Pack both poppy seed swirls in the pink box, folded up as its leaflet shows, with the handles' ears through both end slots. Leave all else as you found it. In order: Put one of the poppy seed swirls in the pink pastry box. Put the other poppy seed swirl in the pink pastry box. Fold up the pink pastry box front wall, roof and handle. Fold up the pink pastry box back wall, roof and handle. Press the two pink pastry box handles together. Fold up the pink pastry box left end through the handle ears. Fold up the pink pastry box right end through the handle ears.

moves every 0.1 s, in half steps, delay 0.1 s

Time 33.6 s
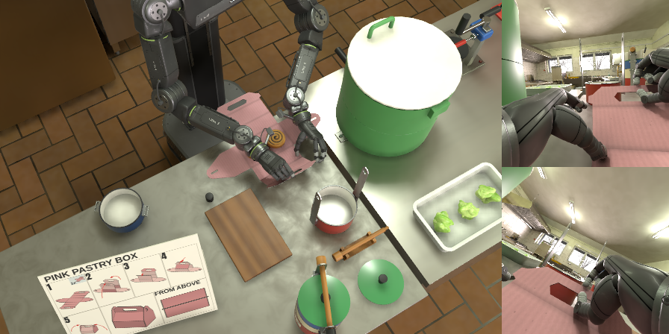C564 R526885439566556450530419449005t515526591i515548592m505538553r491536547l482535542e424875510 L541897464488563423423543548070t516502603i517420607m504419605r490419602l477420590e545863579

R492490515484498488500t502513493i503488492e482494484
R496492510490498493500t501512494i502489493
Rt501509496i502492495 Lt492510497
Rt500507497i500493496
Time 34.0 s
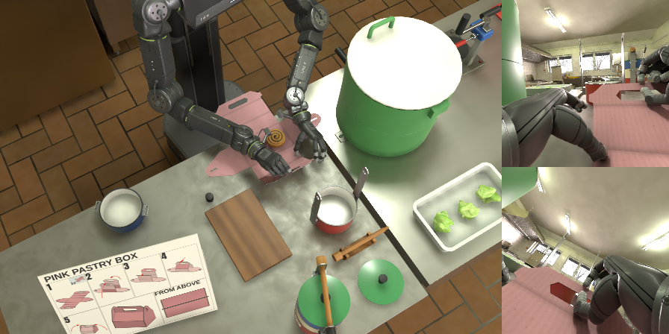C564 R524884441569548445525414456004t515526591i518548592m505538553r491536547l482535542e422875509 L540897464488563424423543548070t516502603i517420607m504419605r490419602l477420590e545863579

Rt500509496i498493496
R499500501t500506498i500495498
Rt498500503i501495500m499498502r500498503l501499503
Rt494495507i500497501m500500505r500499504
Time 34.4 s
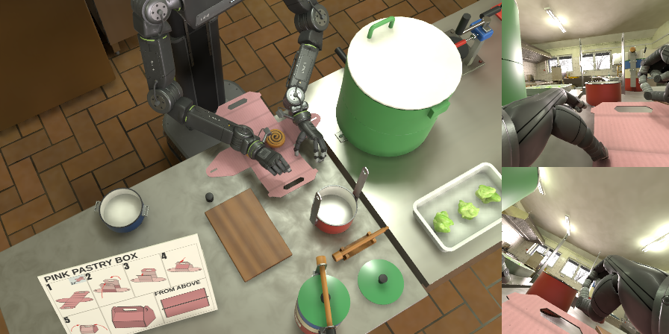C564 R524884441569547445525413457000t515533588i517542589m505537553r491536547l482535543e422875509 L541897464488563424423543548071t516503603i517420607m504419605r490419602l477420590e545863579

Rt494492507i501498501m500500505r500499504l501500504
Rt493487506i500500502m500500505r499500505l500499504
Rt495486505m500501505r499500505l500499504
Rt496487505i500501503m500501505r499500505l500500504
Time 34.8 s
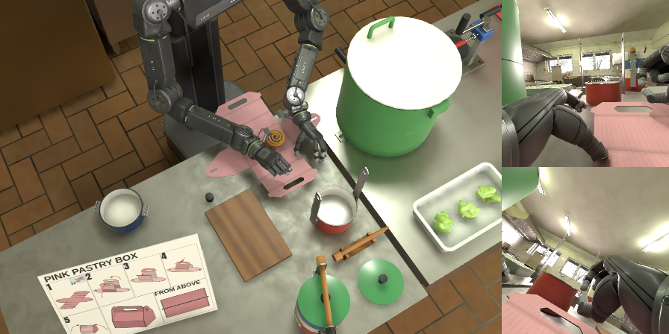C564 R524884441569547445525413457004t508522597i517540592m505537559r491534553l482533548e422875509 L541897464488563424423543548071t516503603i517419607m504419605r490419602l477420590e545863579

Rt497488504i500502503m500501505r500500505l500500504
Rt497488502m499502505r500501505l500500504
Rt497487501i500502502m499502505r500501505l500501504
Rt498487500i500502502m500502505r500501505l500501505
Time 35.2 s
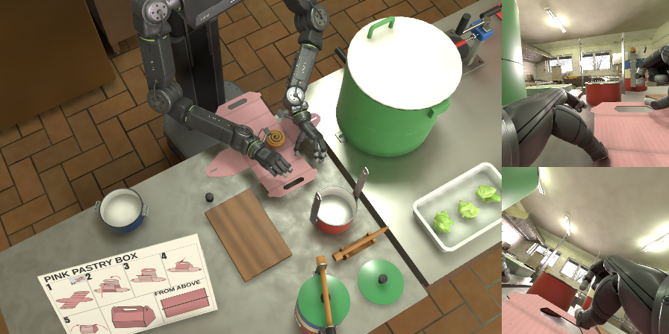C564 R524884441569547445525413457022t503506601i517542595m504538566r490535559l482533553e422875509 L541897464488563424423543548071t516503603i517419607m504419605r490419602l477420590e545863579

Rt498488499i500502502m500502505r500502505l500501505
Rt498488498i500502502m500503505r500502505l500502505
Rt498489497i500502502m500503505r500502505l500502505
Rt499490497i500502502m500503505r500503505l500502505 Li500498499
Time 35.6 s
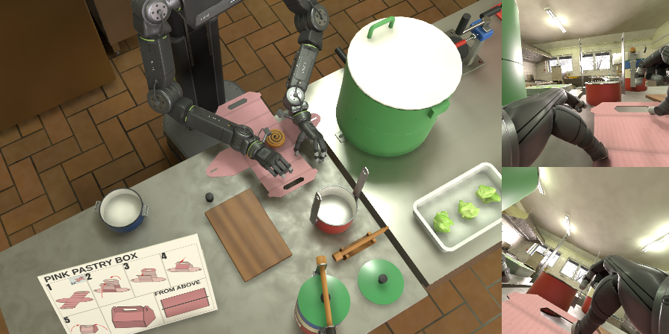C564 R524884441569547445525413457040t500490600i517544598m504541572r490537566l482535559e422875509 L541897464488563424423543548071t516503603i517419607m504419605r490419602l477420590e545863579

Rt499493498i500502502m500503505r500503505l500503504 Li500498499
Rt499496498i500502502m500503504r500503505l500503504 Li501498499
Rt499496498i500502502m500502504r500504505l500503504 Li501497498
R500500500t500495498i500502502m500501503r500504505l499503504 Li500496498
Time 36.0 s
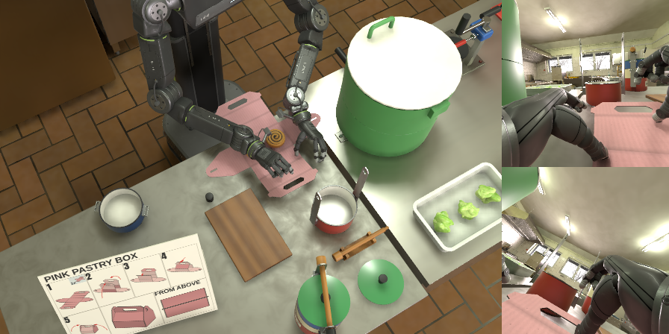C564 R524884441569547445525413457052t499481597i517547600m504545578r490540572l482538565e422875509 L541897464488563424423543548070t516503603i518421607m504419605r490419602l477420590e545863579

R501500499i500502502m500500503r500504505l499503504 Li500496498
Rt500496498i500502502m500500503r500504504l499503504
Ri500502502m500500503r500503504l501504503
Ri500503502m500500503r500502503l501505504 Li500497498
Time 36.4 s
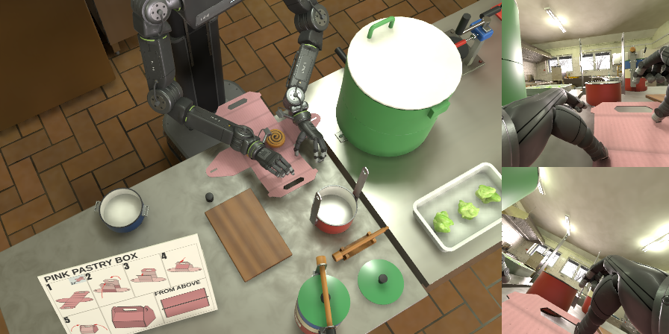C564 R525884441569547445525413457054t499481598i517550603m504546582r490546578l480542570e422875508 L541897464488563424423543548071t516503603i517420607m504419605r490419602l477420590e545863579

Ri500503502m500500503r500501503l501505503 Li500497498
Ri500503501m500501503r500501503l501505503 Li500497498
Rm500501503r500501503l500506503 Li500496498
R499498499503502503500m500501503r500501503l500506503 L499506501
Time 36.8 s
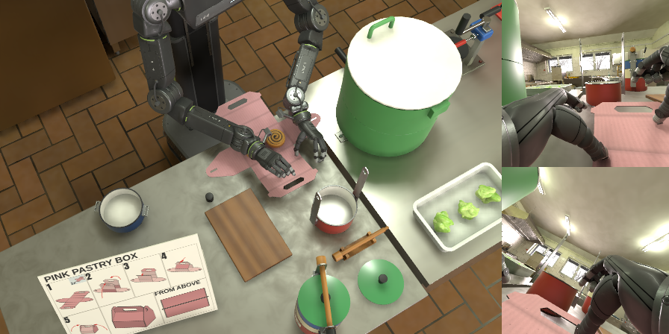C564 R525884441569547445525413457058t499479597i518554605m504546586r490547583l481548574e422875508 L541897464488563424423543548070t516503603i517421607m504419605r490419602l477420590e545863579

R500498494509504508500m500501503r500501503l500506503 L499502501
R498492490515506513500m500501503r500501503l500506502e521512530 L497498503
R499488486518508519500m500501503r500501503l500506502e511500502 L497494503i501497498
R499484486522508523500m500501503r500501503l499507502e494478456 L497490506i501497498
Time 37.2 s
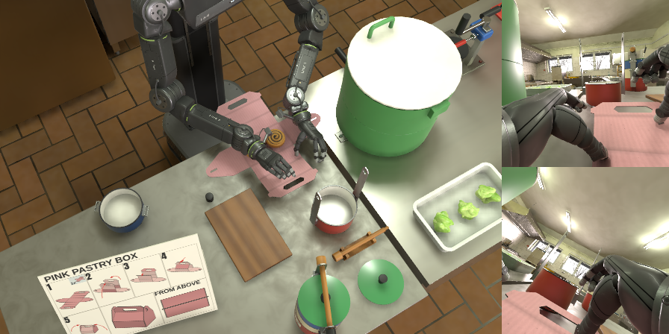C564 R524884440565553446528417452059t499479597i518554605m504547590r490549587l481556578e424876511 L540897463488563424423543548071t515504603i517420607m504419605r490419602l477420590e545863579

R501488484526510528500m499501503r500501503l499507502 L496488507i500497498
R502494480534510536500m499501503r500501503l499506501 L495484512501502499500t496506498i500496498
R502498474543512542500m500501503r500502503l500504501 L491482522503506503500t499503499i500496498e526486516
R498506469550508546500m500502503r500502503l500503501 L483486549509520511500t500497502e550474540
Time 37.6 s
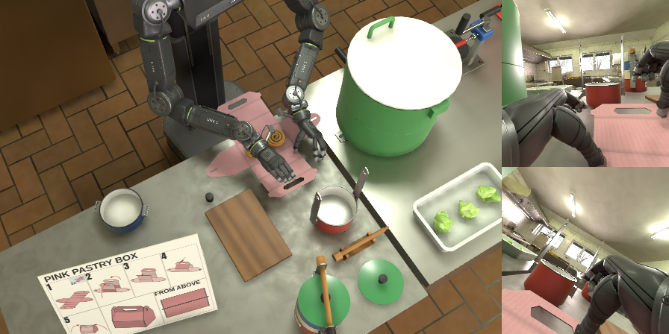C564 R525882436553569452536430438060t499479596i518554605m503549594r490550591l479564580e423869499 L540895465488564424424543548079t509512600i517420607m504419605r490419602l477420590e547862581

R495514466555504544500m500502503r500502503 L474494579516534518500t502492504e571460564
R495522463557502541500m500502503r499502502l500502501 L466504607524546524500t502491503i500497498e585444579
R495526461557500538500m500502503r499502502l500502501 L461508621527552530500t500493502i500497498e588430582
R495532463557500535500m500502503r500502502l500502501 L463514612526550528500t501497501
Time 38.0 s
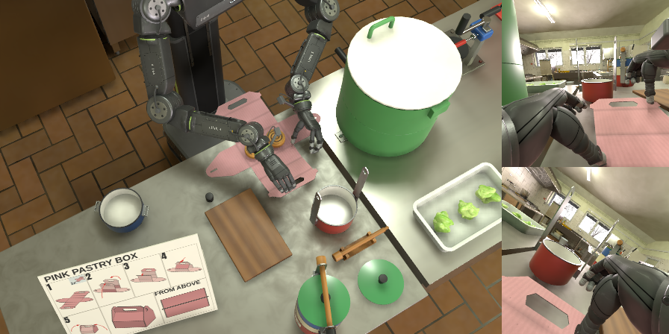C564 R524886431533591474546460421062t499479596i518554605m504551598r490554594l479566581e428857487 L535895477470568434430531564071t511504604i517420607m504419605r490419602l477419590e559855592

R494540468553500531500m500502502r500502502l500503501 L469518594521542524500t501499500i500496498
R492550476550500529500m500502502r500501502 L479524562515528516500
R489558482545500525500m500502502r500502502l500503501 L488528537t501500500
R489552488536500519500m500502502r500502502 L494524516
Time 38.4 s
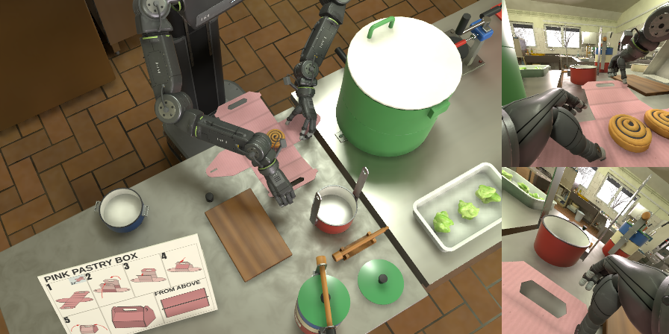C564 R522894426516599502550493414063t499479596i518554605m504554602r490556597l478569583e438849482 L530898491449570450442516580069t512502604i517420607m504419605r490419602l477419590e566849598

R493540493525500514500m500502502r500502502l500502501 L496520507501504501500i501497498
R494524497515500508500m500502502r500502502l500503501 Li501497498
R494512500m500502502r500502502 L497510503
R497504500503500503500r499502502l500503501
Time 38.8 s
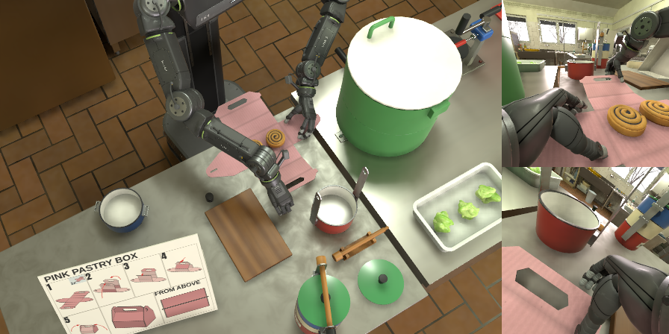C564 R521900425509598516550509414064t499478596i518554605m504557604r490559600l478572584e444846483 L530900492447570452444514582068t516501605i518420607m504419605r491418602l478419589e566849599

Rr499502502l500503500
Rr500502501l500503500
Rl500503500
R497500503 Lt496501500i500495499
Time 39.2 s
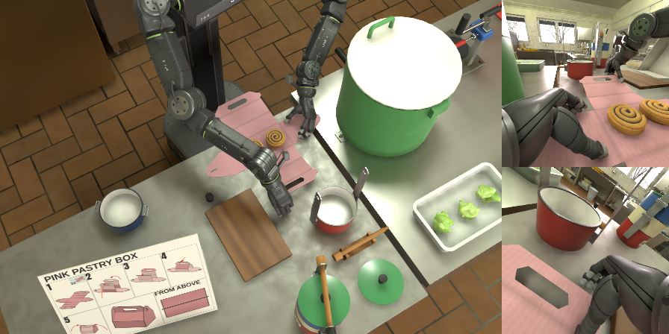C564 R521900425508598517550511414065t499478596i518554605m504558605r490562602l478576585e445846483 L530900492447570452444514582068t516501605i518421607m504419605r491418602l478419589e566849598

R493500507l500502500 Lt497494501i500496499m500502500
R489500515l500502500 Lt497487501i499500500m500503500
R483500525l500502500 Lt497481500i499506501m500505500
R478498534l500502500
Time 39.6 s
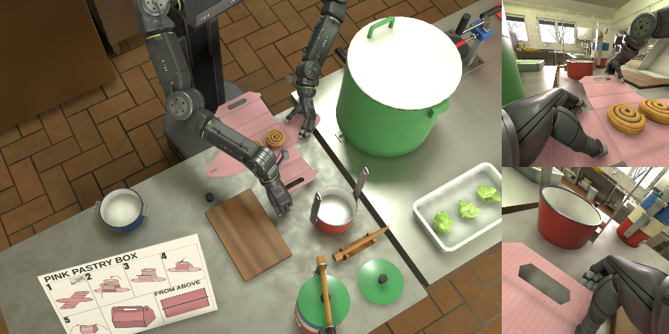C564 R520900427508598517550510414065t499478596i518554605m504558605r490562602l477579585e442847483 L530900492447570452445515582058t517492606i517420607m504422605r491417602l478419589e566849599

R474488538l500502500 Lt497493500
R475470537l500502500 Lt497503500i500503499m500499500l498500500
R478446534l500502500 Lt497508500i501501499m500498500
R479424535l500502500 Lt497511500i501499499m500497500
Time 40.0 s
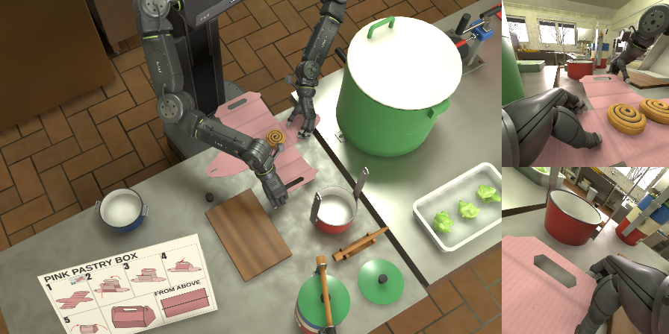C564 R516897433508598516550510414065t499478596i518555605m504558605r490562602l477581585e434850482 L530900492448570451444515582048t516485606i517425607m504423605r491418602l479419589e565849599

R475406542l499502500e454486480 L497506500t497512500i500497499
R470398551i500498501l499502500e443468470 Lt497511499i500497499
R461400564l499502500e433450461 Lt496510499m500499500
R454406575l500502500e424436459 Lt496509499i500498500
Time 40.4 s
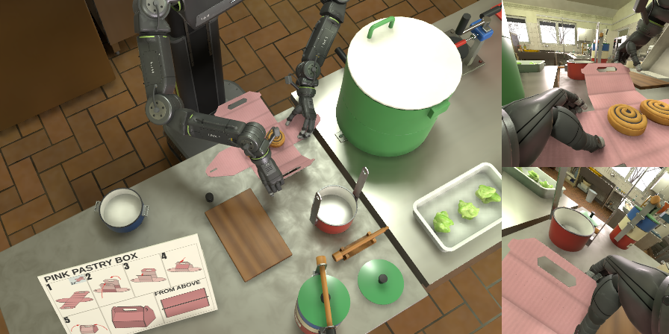C564 R512881440509598516550509414065t499478596i518554606m504558605r490562602l476584585e425847478 L530900492448570451444515582058t517492605i518422606m504421605r491418602l479420589e565849599

R445422588i500498499l500503500e420428460
R440438597i501502500l500503499e420424466 Lt496507499i500499500
R436458604i501504500l499503499e422426473 Lm500499500
R433476610i501504500l499504498e430428480 Lt496507500
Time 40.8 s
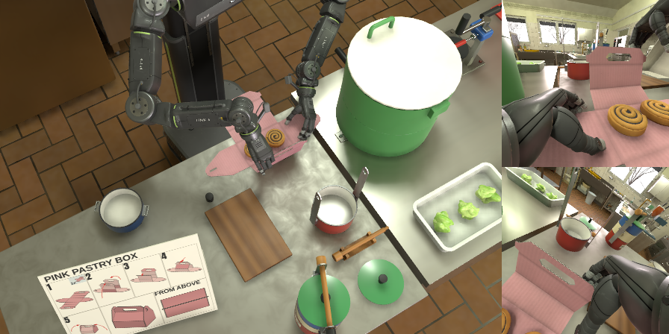C564 R503870454509598515550509414067t499478596i518557606m504558605r490562602l476588584e412835473 L530900492448570451444515582061t517495605i518421606m504420605r491418602l478419589e565849599

R432496611i500503499l499503499e434436486 Lt496506500
R433512610i499499499l499503499e444440490
R436530604i499496499m499499500l499502499e456454495
R443542596l499503498e467466497 Lt496506499
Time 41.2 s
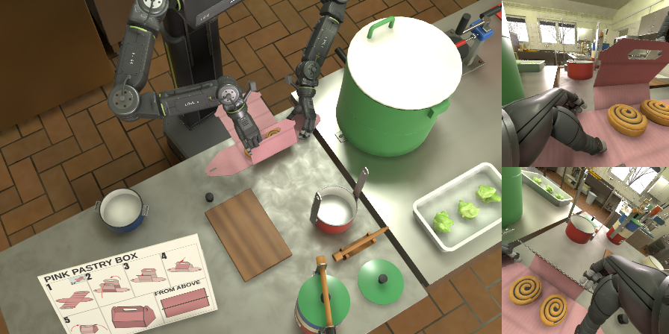C564 R493871472509598515550509414067t499478596i518557605m503558605r490562602l474592582e402826471 L530900492447570451444515582062t517495606i518420606m504420605r491418602l478419589e565849598

R450550582i500497500l499503498e476480500
R458552567m500499500e483498504 Li500499500
R469548553l500502499e488510505
R477542541m501500500l500502499e490514505
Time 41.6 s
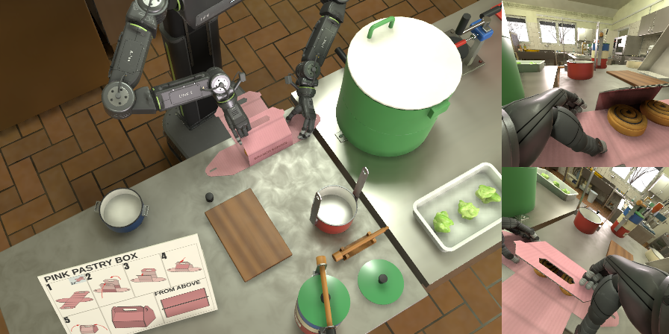C564 R486879483508598516550510414065t499478596i518555605m503557605r490562602l473595580e399825471 L530900492448570451444515582064t517496605i518420606m504420605r491418602l478419589e565849598

R484530526m502501500
R491518516m502502500
Rm501503501
Rm500503501
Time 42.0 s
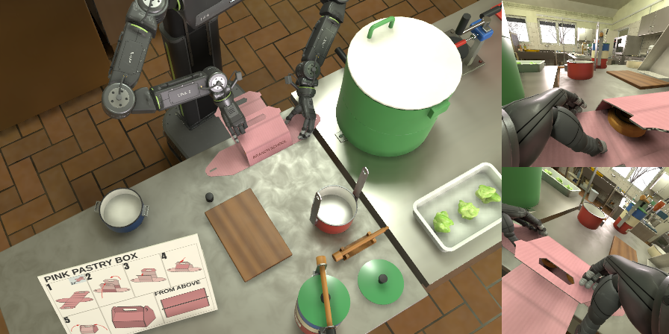C564 R484883487508598517550510414066t499478596i518555605m505558605r490562602l473597579e399826472 L530900492448570451444515582064t517496605i518419606m504420605r491418602l478419589e565849598

R501494499m498502501
R507484490m497501501
R518464471m497499500
R530446449m498497499
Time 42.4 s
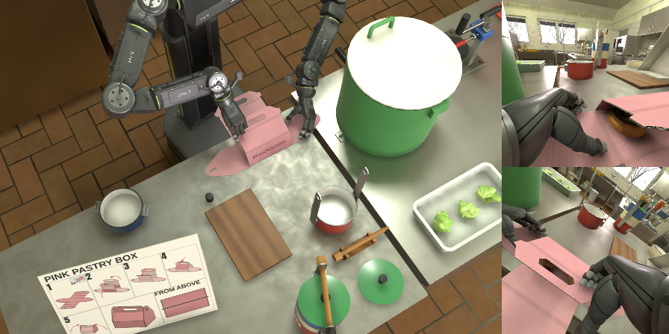C564 R485881485508598517550511414066t499478596i518555605m502559606r490562602l473597579e399825472 L530900492448570451444515582064t517496605i518419606m504420605r491418602l478419589e565849598

R542438430499500499500m500496499
R551438414m502496499
R555450404496500496500
R554460398491500495500m502500499e529478489
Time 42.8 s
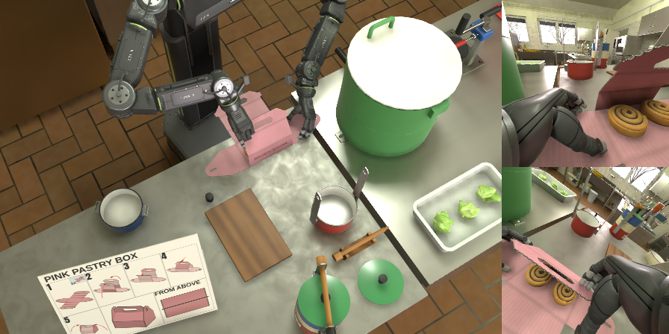C564 R493872472508598516550510414064t499478596i518555605m503555605r490562602l473597579e402821470 L530900492448570451444515582064t517497605i518419606m504420605r491418602l478419589e565849598

R540474396488500489500m501502500
R522486396486500485500
R488496403488500478500m499502501
R459500411492500474500
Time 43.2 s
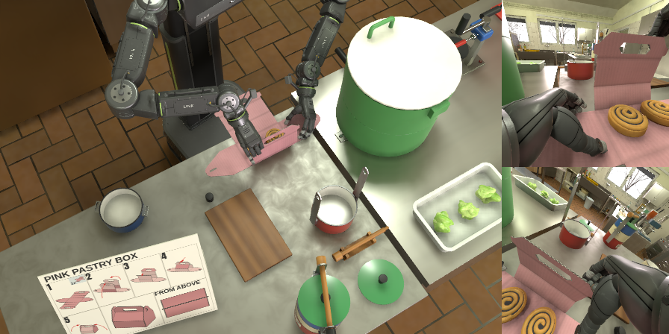C564 R498868456515598511551502414065t499478596i518555605m504557605r490562602l473597579e403819469 L530900492448570451444515582064t517497605i518419606m504420605r491418602l478419589e565849598

R445500429494500473500
R449500449499500477500
R465500471499500486500
hold
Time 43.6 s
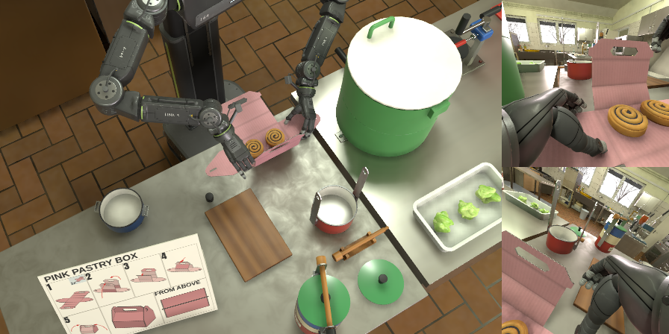C564 R490868446527596509551494414066t499478596i518555605m503558605r490562602l473597579e392819473 L530900492448570451444515582064t517497605i518419606m504420605r491418602l478419589e565849599

R493500496
hold
hold
R492508512500500494500t513512508i498513501m501489492r500487494l502488507 L499494501
R483518522499500486500t514516509i495526499m502478466r501470468l506455507 L497480503
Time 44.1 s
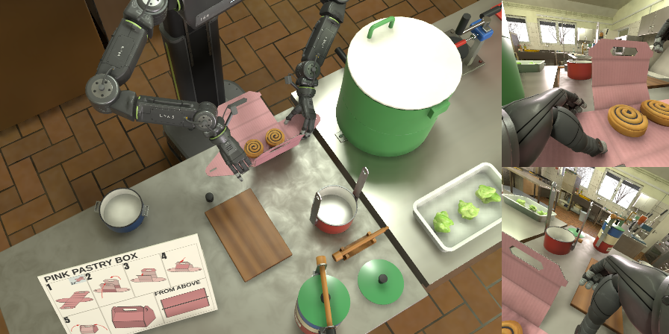C564 R489869445528595509551493414065t500478596i518555605m503557605r490562602l474596580e390819473 L530900492448570451444515582065t517497605i518419606m504420605r491418602l478419589e565849599

R467534540500500476500m502482459r502475455l509439484 L493454505
R453544555500500467500l506454462 L486434512496502496500
R454548566500504465500t501505501 L469434531489502485500t499501500e513484525
R464544567501508466500t500505500i499500500 L447450552482502475500e497512543
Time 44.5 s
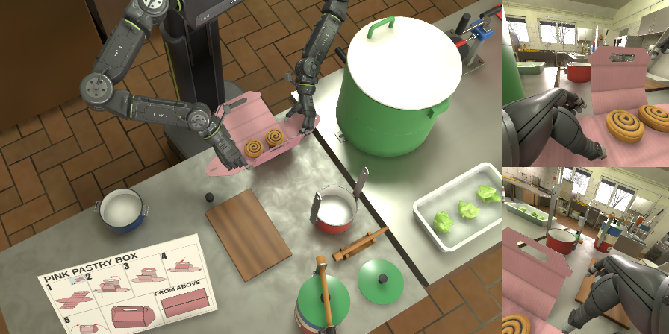C564 R485874451541591508549486414052t513493604i513580604m505537564r492534557l482532559e381821479 L529894493448570451444516582069t513501605i518419606m504420605r490419602l477420590e568846600

R478540566503514470500t500506502i500494501m500500499r500500499 L430468572474502466500e478540561
R489534560503518476500t500501500i500501500 L418482585467500459500e460558571
R494532557503520476500t500500499i500502500 L411488592464500454500e450564576
R496530555502520477500 L404490597462500452500e444562574
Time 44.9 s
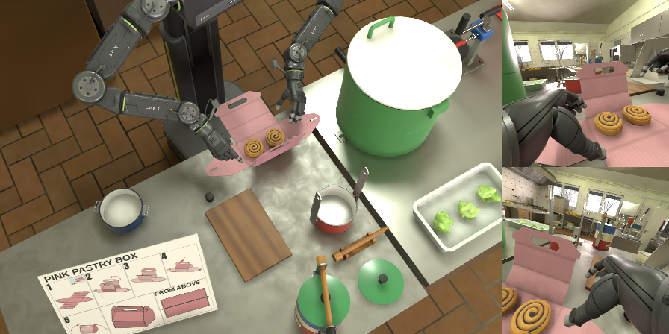C564 R481880461555583505539480410047t513498605i513579605m505537562r492534555l482532551e376826483 L519889504462572442450537579069t513502605i518419606m504420605r490419602l477420590e564853611

R496530553502522477500 L403490598462500452500e441558568
R496530553502522477500 L402492597462500452500e440552564
R497532554502522477500 L403494596461500454500e441546557
R497532551503520479500 L406500593462500455500e442542547
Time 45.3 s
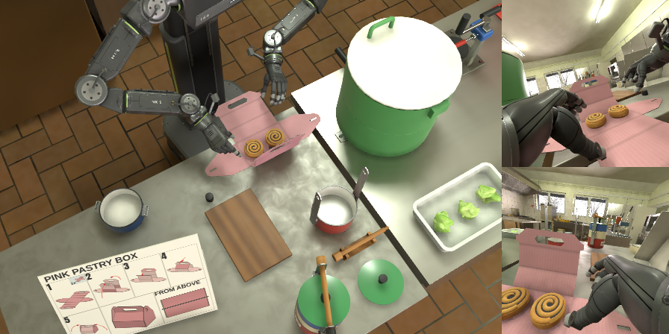C564 R481885469565576499526476406048t513498604i512581605m505537562r492534555l482532550e376833486 L504888519480567428464563568069t513502605i518419606m504420605r490419602l477420590e555861621

R498536544503518481500 L413522578468500463500e442540531
R497538533502512486500 L422546559476500473500
R498534520 L440560537
R499528510 L458556519494502492500
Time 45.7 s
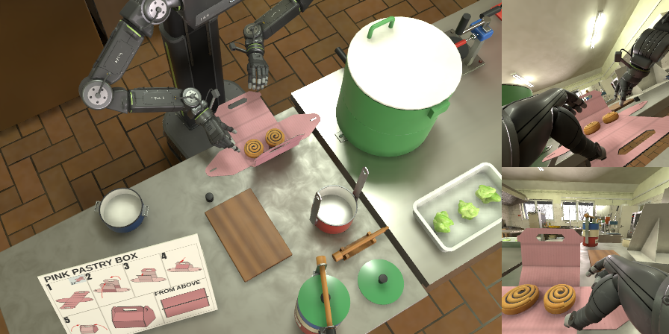C564 R481891475572569494515476404048t513498604i512581605m505537562r492534555l482532550e378840488 L492891530493556418478580556069t513502605i518419606m504420605r490419602l477420590e546867625

L476540508
R500508503500502500500
hold
hold
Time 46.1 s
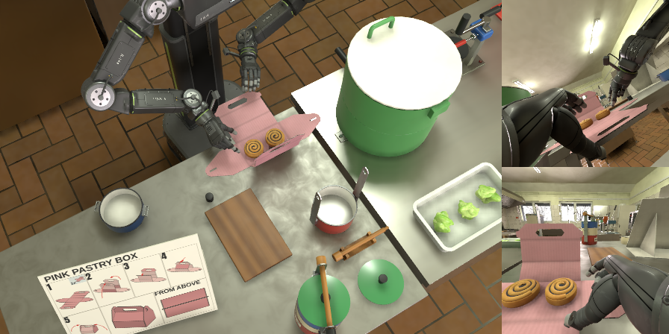C564 R481894475572569493513476404048t513498604i512581605m505537562r492534555l482532550e378842489 L488897531494555417480581555069t513502605i518419606m504420605r490419602l477420590e543869624

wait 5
L500500503
hold
hold
R500504503 L503504500
R500510503 L504510496
R500518503 L509516487
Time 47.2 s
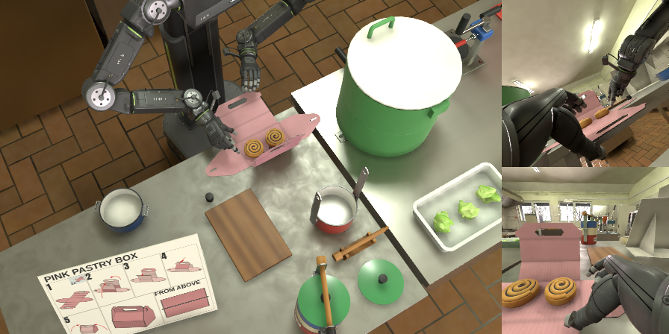C564 R481894475572569493513476404048t513498604i512581605m505537562r492534555l482532550e378842489 L488898531494555417480581555069t513502605i518419606m504420605r490419602l477420590e543869624

R500524503 L513522480
R500526503 L518516471
R499526501 L521506465
R499520501 L521482468501500501500
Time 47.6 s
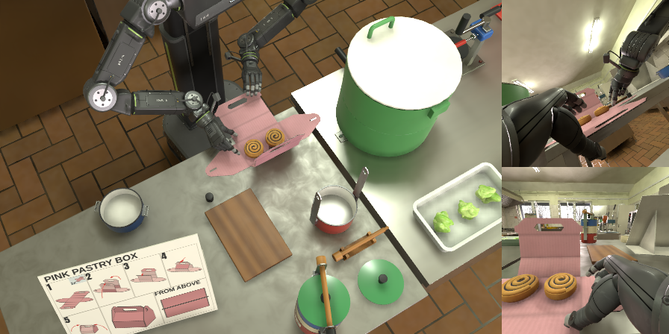C564 R481898475572569493513476404048t513498604i512581605m505537562r492534555l482532550e379844490 L490901527494555417480581555069t513502605i518419606m504420605r490419602l477420590e543870621

R497514503 L517458475506500503500
Rt497500500 L513436480510500504500e524484497
Rt497499499 L513422480516500506500e527482494
L515416471520500507500e529482486
